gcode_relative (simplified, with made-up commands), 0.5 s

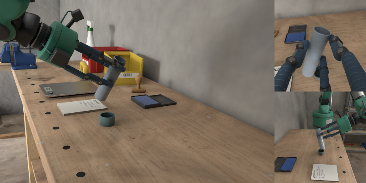R 601 -583 1041, -65 -61 -47, -75 38 55, 51. Camera 350 69 1201, 25 -92 -29, -96 -28 5

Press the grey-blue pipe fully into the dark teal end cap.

G91 G1 X13.4 Y6.4 Z-4.0 A3.0 B19.1 C3.3 S42.1
